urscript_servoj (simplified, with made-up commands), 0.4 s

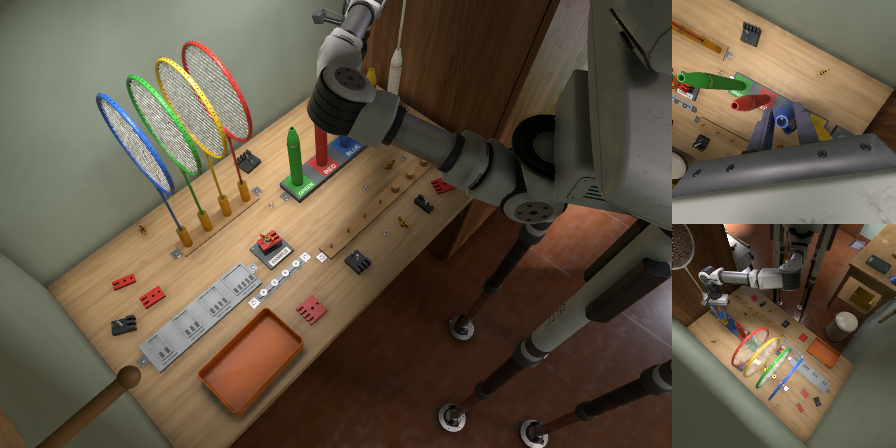R joints -5 109 98 100 92 84 75, 681 -350 264, 34 6 -94, 17 -99 0, 28. Torso joints 657. Base. Camera 455 554 1092, 12 -51 -85, -97 -23 0
servoj([-0.0814, 1.9106, 1.7183, 1.7418, 1.6035, 1.4585, 1.3118])
rq_move(189)
set_torso([0.657])
set_base([0.000, 0.000, 0.0000])

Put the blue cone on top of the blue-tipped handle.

servoj([-0.0767, 1.8672, 1.6955, 1.8329, 1.6447, 1.4977, 1.2122])
rq_move(198)
set_torso([0.656])
set_base([0.000, 0.000, 0.0004])
